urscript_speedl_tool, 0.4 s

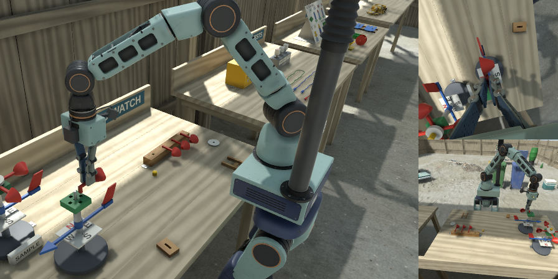R -265 662 855, 0 100 -3, 85 -2 -52, 7. Base. Camera 919, 5 52 85, 100 -9 0

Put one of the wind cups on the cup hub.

speedl(in_tool([0.000, -0.002, 0.017, 0.00, 0.00, 0.00]), a=5)
rq_move(255)
set_base([0.000, 0.000, 0.000])
